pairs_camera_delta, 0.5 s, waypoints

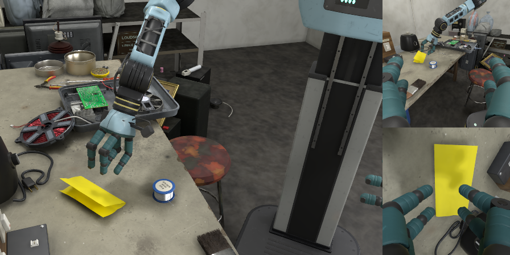R -202 90 910, -34 94 4, -41 -11 -90, 34, tips 19 -25 131, 19 25 131, -19 25 131, -19 -25 131. L 326 74 661, -79 -30 53, 61 -39 69, 112, tips 19 66 131, 19 -66 131, -19 -66 131, -19 66 131. Camera 1353, 6 -85 -53

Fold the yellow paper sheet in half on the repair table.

R: position x=-58 y=+17 z=+9 rotation rx=+0.0 ry=+2.1 rz=+1.0 grip=+1 index index_x=+0 index_y=+0 index_z=+0 middle middle_x=+0 middle_y=+0 middle_z=+1 ring ring_x=+0 ring_y=+0 ring_z=+0 | L: position x=+0 y=+0 z=+0 rotation rx=+0.0 ry=+0.0 rz=+0.0
